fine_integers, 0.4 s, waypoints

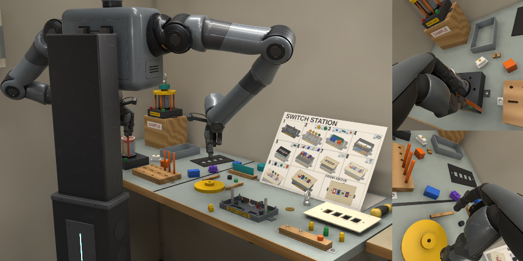R 341 -209 141, 0 0 -100, 93 37 0, 46, tips 16 4 123, 27 88 125, 6 44 75, -13 40 66. L 390 188 171, 2 -1 -100, -97 -24 -2, 0, tips 17 -38 123, 24 -53 125, 6 -51 124, -13 -41 62. Base. Camera -1152 -834 581, 89 41 -21, 42 -91 -1
34057,-20932,14138,17617,26009,15,4597,1630,352,12335,2734,8834,12514,560,4363,7475,-1311,4024,6632,39050,18752,17128,-24672,19357,-329,0,1662,-3778,12334,2405,-5341,12459,560,-5125,12441,-1330,-4130,6184,0,0,0

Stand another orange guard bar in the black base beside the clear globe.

34047,-20916,14144,17616,26008,13,4595,1643,361,12338,2684,8798,12509,560,4382,7446,-1319,4023,6643,42554,25843,16514,-27605,14577,-238,0,1758,-4282,12181,2415,-5045,12354,560,-4878,12323,-1320,-4139,6184,-3,1,-1
